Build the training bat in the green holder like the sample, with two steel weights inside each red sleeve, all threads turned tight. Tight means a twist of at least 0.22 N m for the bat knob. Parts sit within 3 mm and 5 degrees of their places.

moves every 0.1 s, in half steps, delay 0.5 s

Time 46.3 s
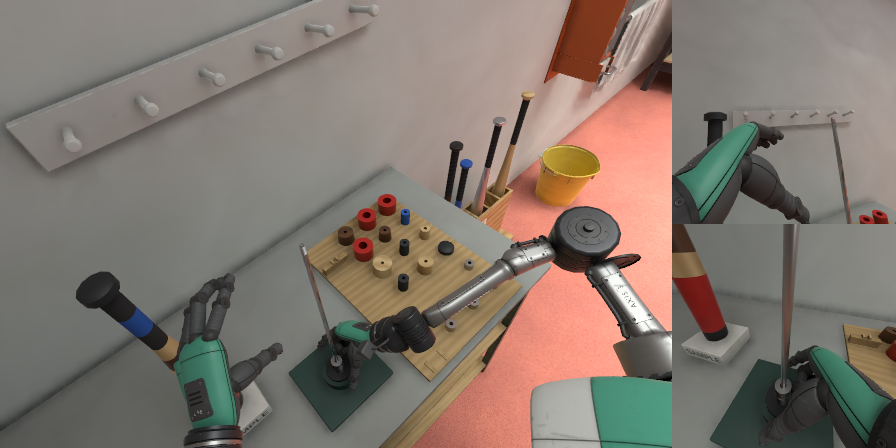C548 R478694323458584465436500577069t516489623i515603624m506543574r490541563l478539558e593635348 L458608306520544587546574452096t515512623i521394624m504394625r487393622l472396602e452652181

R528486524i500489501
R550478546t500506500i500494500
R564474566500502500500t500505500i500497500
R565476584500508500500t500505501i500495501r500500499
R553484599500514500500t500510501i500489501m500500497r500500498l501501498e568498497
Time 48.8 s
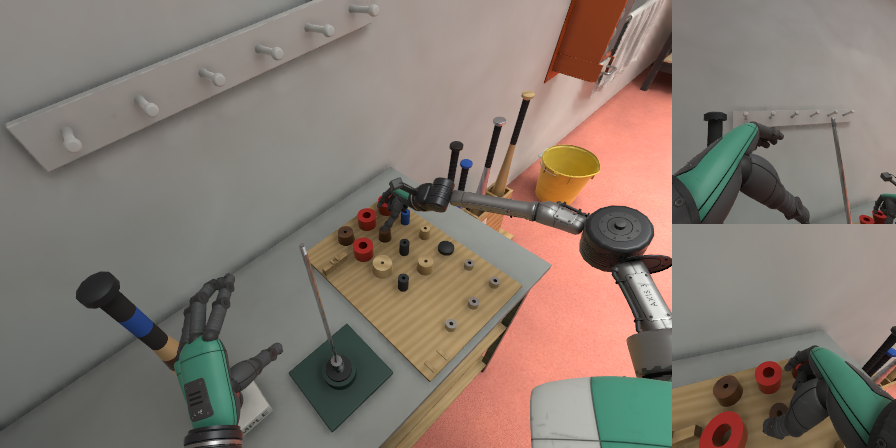C548 R514689430446584498497500600052t515501625i515593625m506543574r490540566l479539560e606639350 L458608306520544587546574452096t515512623i521394624m504394625r487393622l472396602e452652181

R502502510
hold
hold
R500498500
hold
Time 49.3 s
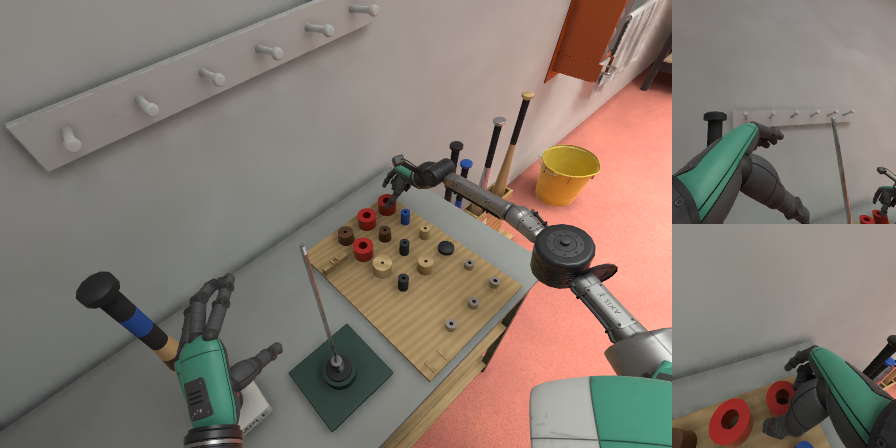C548 R519690447446584499500501600052t515501625i515593625m506543574r490540566l479539560e587648348 L458608306520544587546574452096t515512623i521394624m504394625r487393622l472396602e452652181

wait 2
R502514498t500503500i500495500
R503528493t500504500i500493500
R505534493t500504500i500493500
R505530495t500504500i500493500
R503524495t500504500i500494500
R502518498t500504500i500494500
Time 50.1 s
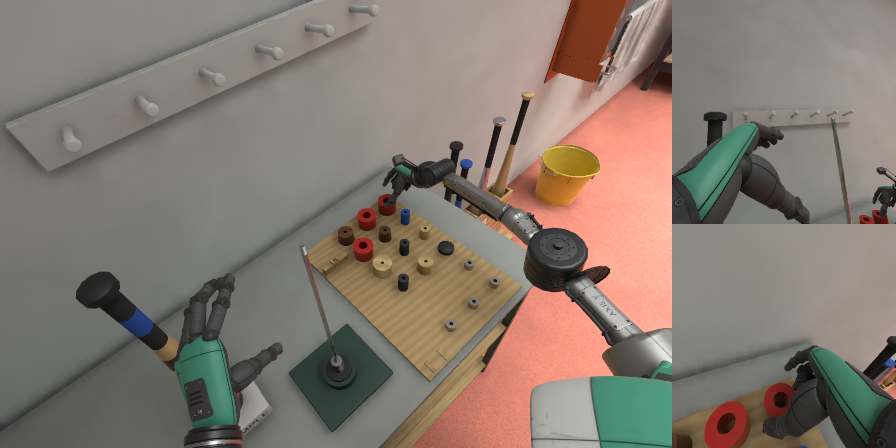C548 R519690447446584500501500600051t515501625i515593625m506543574r490540566l479539560e586649348 L458608306521544587546574452096t515512623i521394624m504394625r487393622l472396602e452652181

Rt500504500i500500501
Rt500504500i500501500
Rt500504500
Rt500504500
Rt500504500
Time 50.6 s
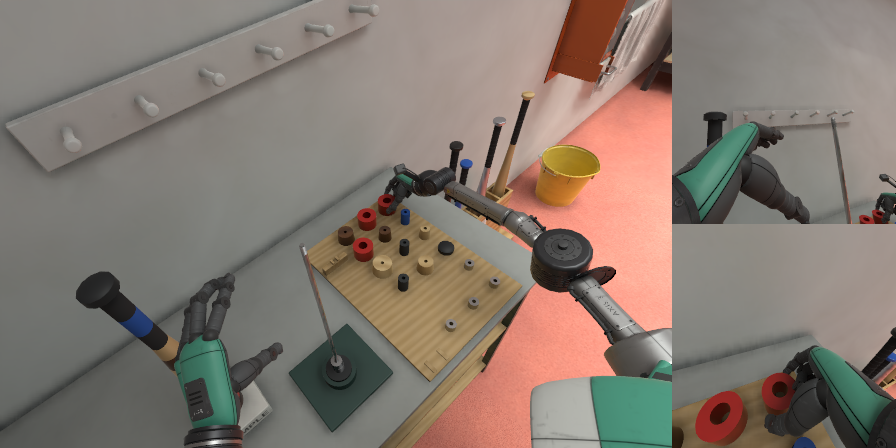C548 R519698446446584500501500600040t515508625i515582625m506543574r490540566l479539560e590651349 L458608306520544587546574452096t515512623i521394624m504394625r487393622l472396602e452652181

Rt500504500
Rt500505500i500494500m500500499r500500499
Rt501510499i501486499m500500497r500500497l500500497
Rt502516498i502481498l501500497
Rm500500497r500500497
R500496500t501519497i501482498m500500497r500500497l501501497
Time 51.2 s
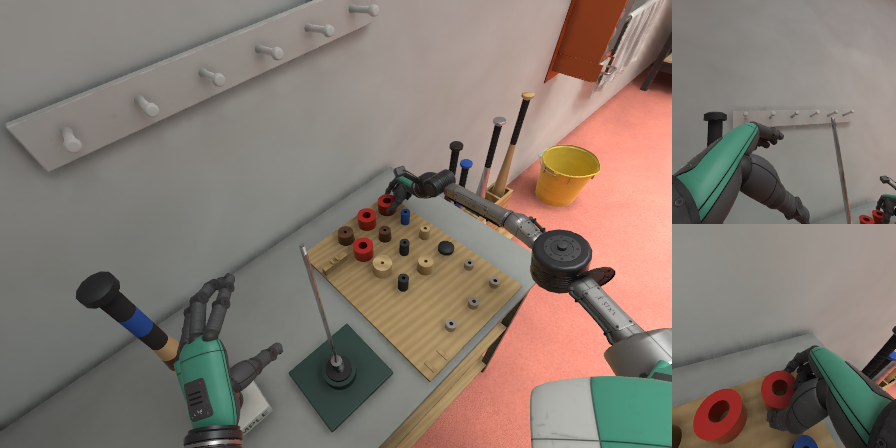C548 R519699446446584500501500600034t515514625i515583625m506543574r490540566l479539560e590651349 L458608306520544587546574452096t515512623i521394624m504394625r487393622l472396602e452652181

R500476500m500500497
R500450498m500500497r500500497l500500498
R498420490500498500500i502482497m500500497r500501497l500500498
R494400479500496500500
R490394463502492500500m500500497r500501498l500501498
R485400448500490500500
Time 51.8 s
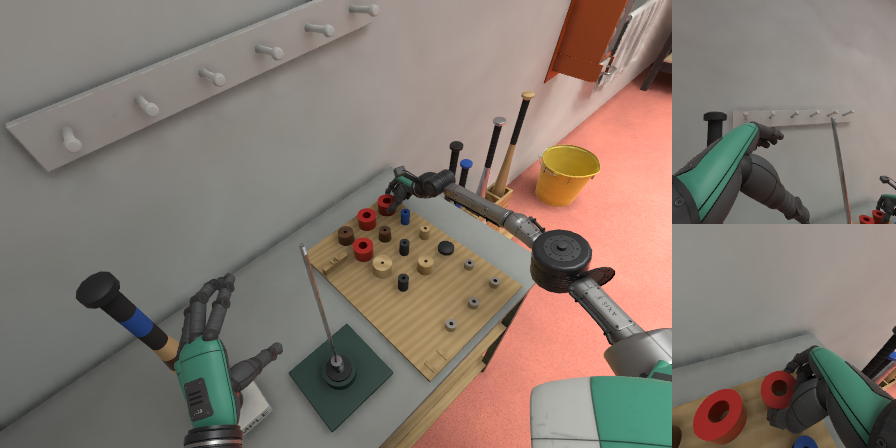C548 R519698446446584500500500600032t515515625i515580626m506543570r490540562l479540555e590651349 L458608306521544587546574452096t515512623i521394624m504394625r487393622l472396602e452652181

R479410435500488500500t502518497m500501498r500501498e546444496
R476416427500486500500
R475420421500484500500m500501498r500501499l500501499
R475418421498484500500
R475418423498484500500
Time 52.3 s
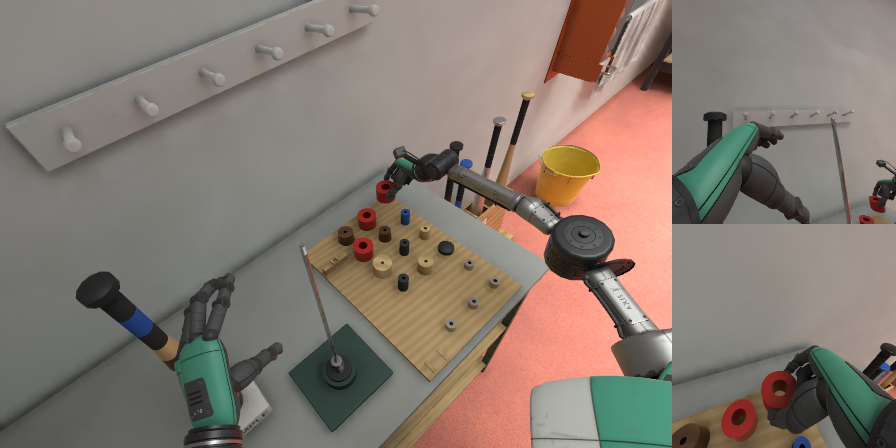C548 R518677441446584499497500600031t514515625i515580626m507544565r490541558l479541552e599638350 L458608306521544587546574452096t515512623i521394624m504394625r487393622l472396602e452652181

R473420423500484500500t501518497r499501499
R473422423500484500500
R473422421500484500500
R473420421500484500500
R475420423500484500500
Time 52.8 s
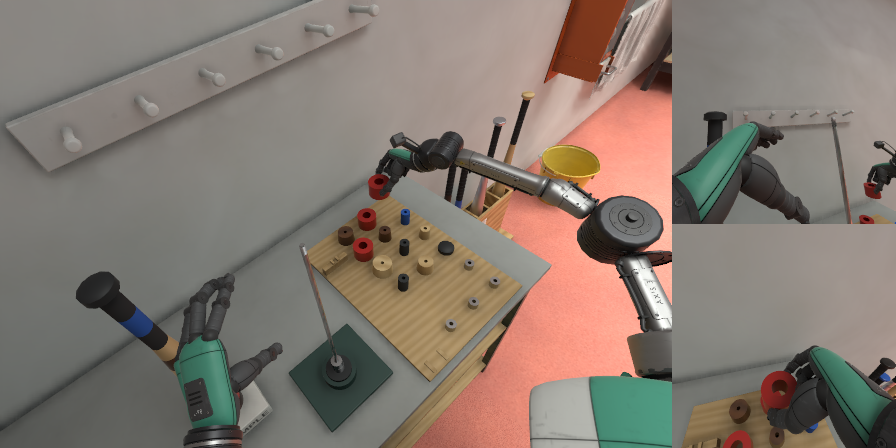C548 R511656422446584492485500599032t515515625i515580625m507545562r490542556l478542551e607627348 L458608306521544587546574452096t515512623i521394624m504394625r487393622l472396602e451652181

R475420423498484500500e489460484
R473422421498484498500e483462483
R473420423500484500500e479468485
R473422423500484500500e477468484
R473420423500484500500
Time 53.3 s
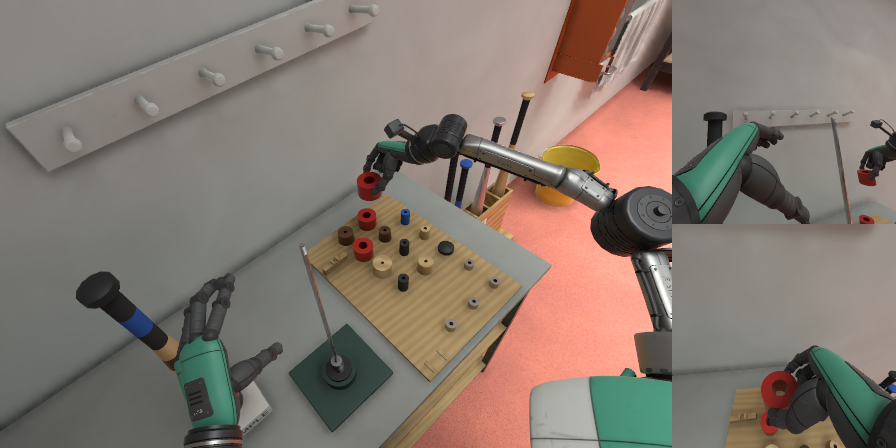C548 R504636402448584485472499596032t515515625i515579625m507545562r490543556l478542551e608620345 L458608306521544587546574452096t515512623i521394624m504394625r487393622l472396602e452652181

R473420423500484500500
R473422423500484500500
R473422423500484500500
R473420423500484500500
R473422423500486500500
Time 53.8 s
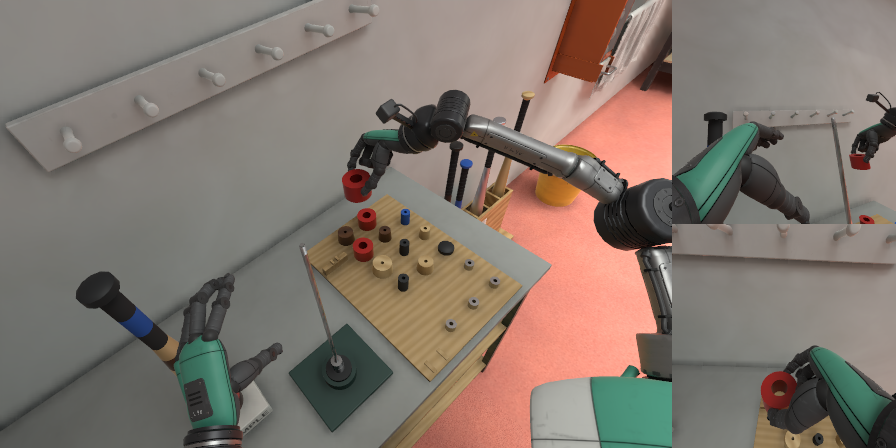C548 R497616382450584477459500591032t515515625i515579625m507545562r490543556l478542551e603611341 L458608306521544587546574452096t515512623i521394624m504394625r487393622l472396602e452652181

R475424421500486500500
R474428417500486500500
R473436411500488500500
R474448405500490500500
R477462398500492500500
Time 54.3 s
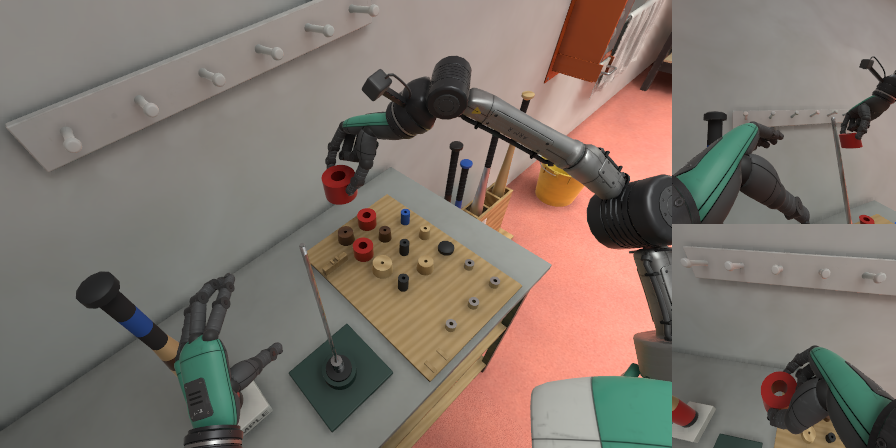C548 R490595362454584471446500584032t515515625i515579625m507545562r490543556l478542551e593602333 L458608306520544587546574452096t515512623i521394624m504394625r487393622l472396602e452652181

R479476398
R484488416e500482474
R490496441498498500500
R497500468
R500500486
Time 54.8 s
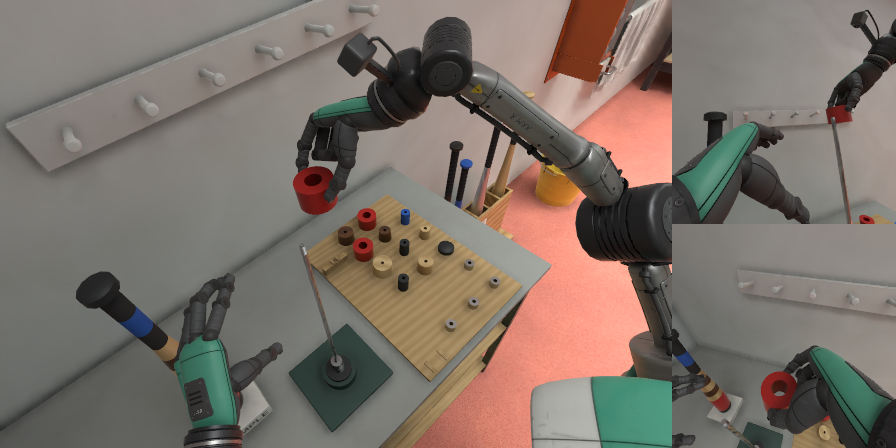C548 R483580339458584466438500578032t515515625i515579625m507545562r490543556l478542551e583595322 L458608306520544587546574452096t515512623i521394624m504394625r487393622l472396602e452652181

R501498496
hold
hold
R500500498
hold
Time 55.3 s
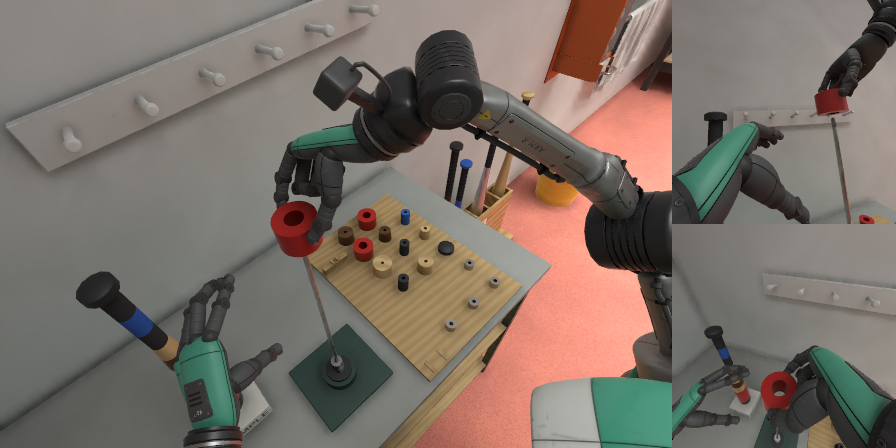C548 R480577323458584465436501577032t515515625i515579625m507545562r490543556l478542551e582592319 L458608306521544587546574452096t515512623i521394624m504394625r487393622l472396602e452652181

R500500500
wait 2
R500520502
R500546502
R503578504
R502596502
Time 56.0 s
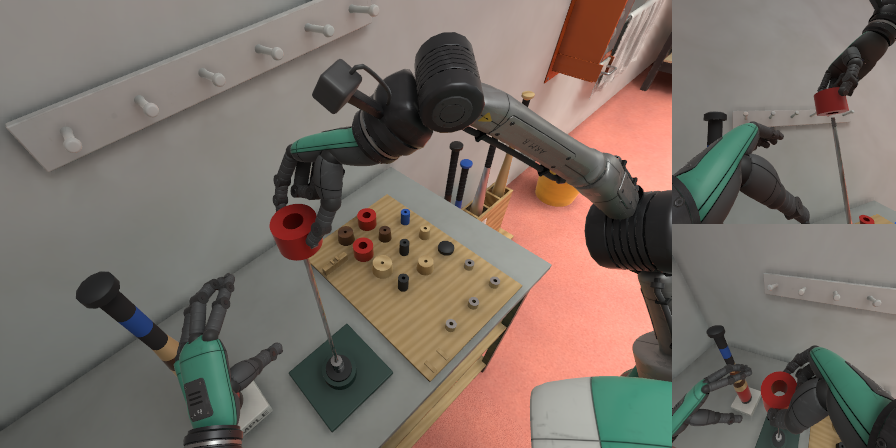C548 R480577322458584465436501577032t515515625i515579625m507545562r490543556l478542551e582592319 L458608306521544587546574452096t515512623i521394624m504394625r487393622l472396602e452652181

R502608502500500500500e546528543
R502608500
R502608500
R502608498
R502610500500500500500
